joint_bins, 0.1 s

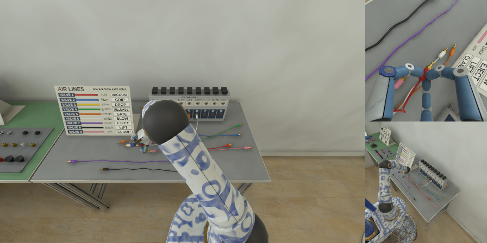R joints -51 42 -23 105 -105 -38 132, 462 379 913, 7 50 -86, 92 31 25, 9, tips 0 -15 131, 8 5 128, -12 8 131. Torso joints 571. Base. Head 0 48. Camera 18 151 1594, 67 0 -74, 0 -100 0

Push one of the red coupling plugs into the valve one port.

122 125 124 132 131 139 143 0 128 128 128 128 128 128 128 127 128 128 128 128 128 128 128
